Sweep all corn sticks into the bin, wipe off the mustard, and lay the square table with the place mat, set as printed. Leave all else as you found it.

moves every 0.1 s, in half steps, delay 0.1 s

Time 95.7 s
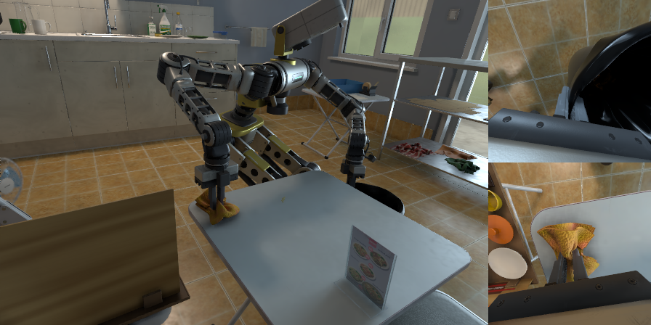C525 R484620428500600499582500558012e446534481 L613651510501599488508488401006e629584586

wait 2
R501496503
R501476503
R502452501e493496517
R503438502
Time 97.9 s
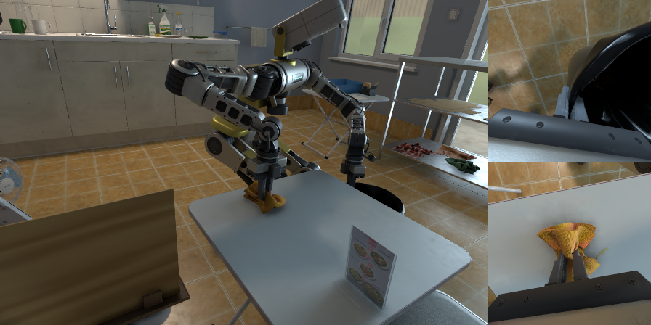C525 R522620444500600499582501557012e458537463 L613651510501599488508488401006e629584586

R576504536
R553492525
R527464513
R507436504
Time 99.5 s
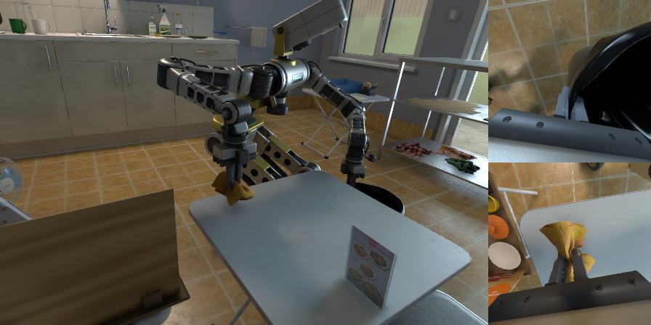C525 R494606432500600500582500557012e445537484 L613651510501599488508488401006e629584586

R463548484
R484564491
R497560496
R500544500
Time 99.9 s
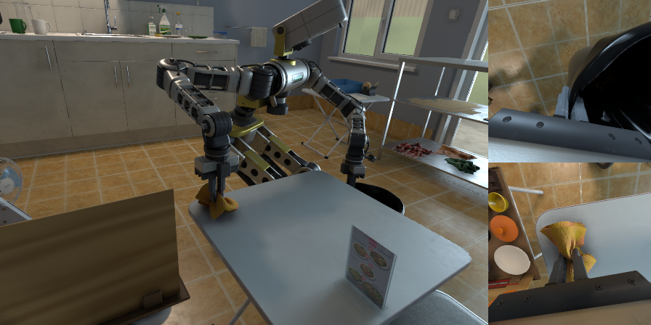C525 R484615428500600500582500558012e444538484 L613651510501599488508488401006e629584586

R500524500
hold
hold
hold
hold
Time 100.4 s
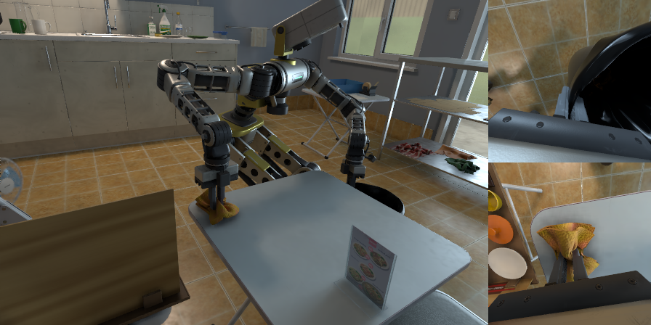C525 R484620428500600499582500558012e445539483 L613651510501599488508488401006e629584586

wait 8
R499510502
R499508502502500501540
R501510503502500501540
R502506501500500500530
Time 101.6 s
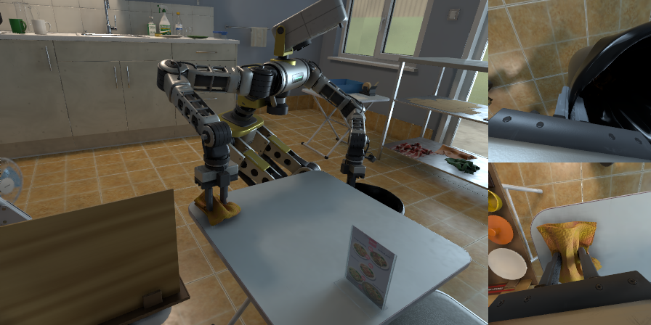C525 R484620428500600500582500558048e445539483 L613651510501599488508488401006e629584586

hold
R500498500
R500486500e496504507
R500470500
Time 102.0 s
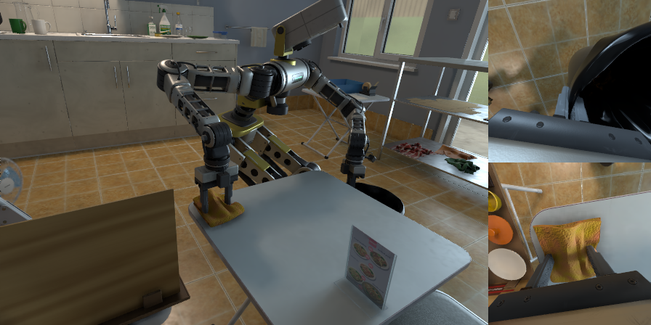C525 R484620428500600500582500558064e445539483 L613651510501599488508488401006e629584586

R500450500
R503438499500502500497
R513448489499502497497
R528466474497502496500
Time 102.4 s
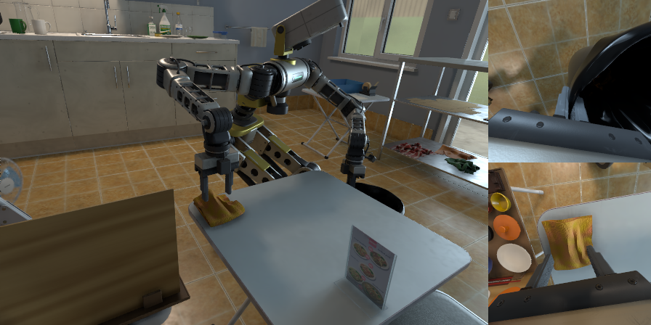C525 R485609428500600500582500557061e444537485 L613651510501599488508488401006e629584586

R550474452493502492496e518510460
R570474436490502490490e527516444
R580470426490502490500e534516434
R585468421489502487495e541518431
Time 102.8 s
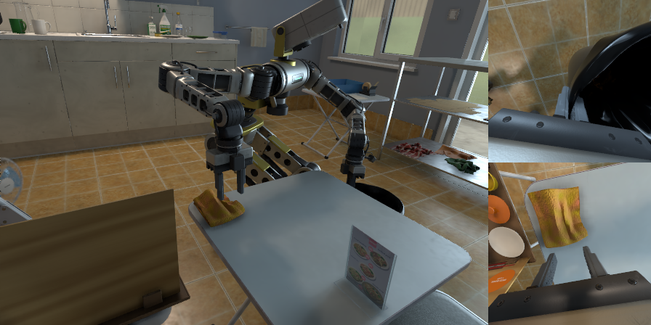C525 R497603417506600494583498556051e448539477 L612651511501599488508488401006e629584586

R585468421487504486500
R585468421487504486494
R585468421488502489500
R583468420488502489500
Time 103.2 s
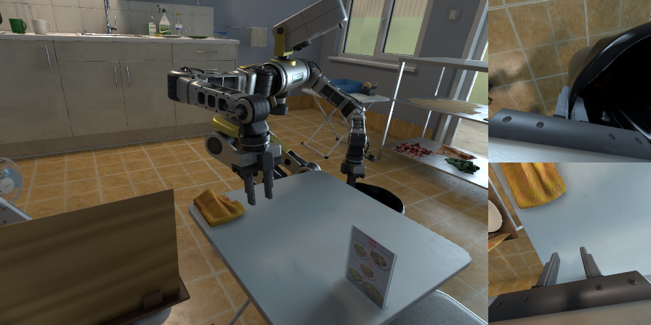C525 R516596400516598486584494554040e457542463 L613651510501599488508488401006e629584586

R583466420486504488500
R583466420486504488500
R585466421486502488500
R585466421486502488500
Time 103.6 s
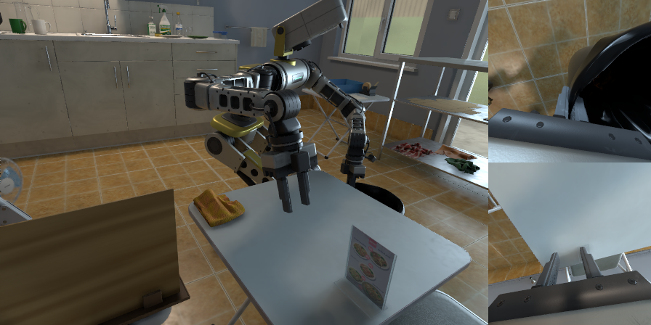C525 R534589382524594477584492553040e472544450 L613651510501599488508488401006e629584586

R583466420486502488500
R583468420486502488500
R580472423487502490500e597494469 Le501500503
R573476431487502490500
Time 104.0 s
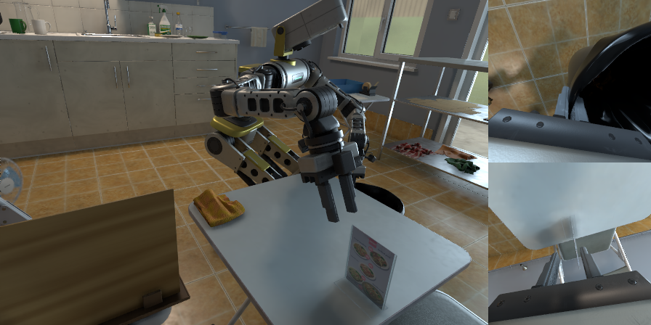C525 R553582366532590469584488553040e491545441 L613651510501599488508488401006e629584586

R553480447490502492500
R531490465493502496500
R514496483
hold
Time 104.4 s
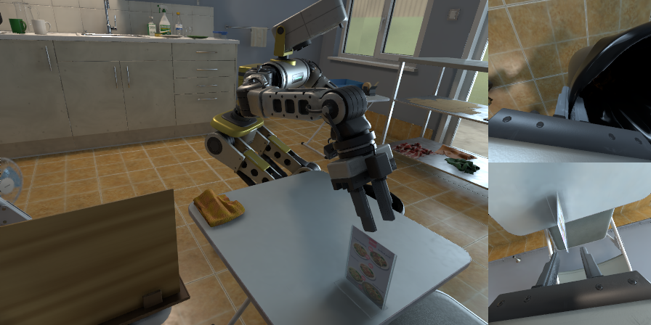C525 R563579356535586464584488552040e508543438 L613651510501599488508488401006e629584586

hold
hold
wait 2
R496514500500502500500
R492530498500504500500
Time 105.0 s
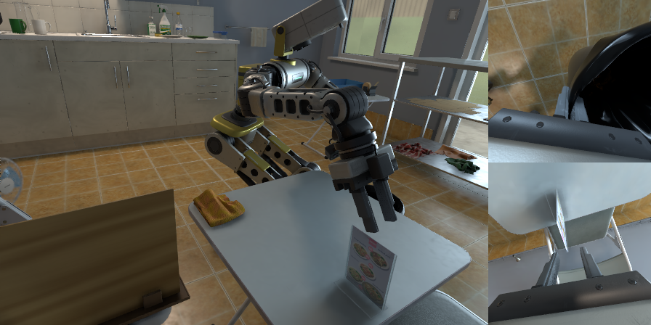C525 R563579356535586463584488552040e509543438 L613651510501599488508488401006e629584586

R494552499500504500500
R499566502500504500500
R501558503
R502538501
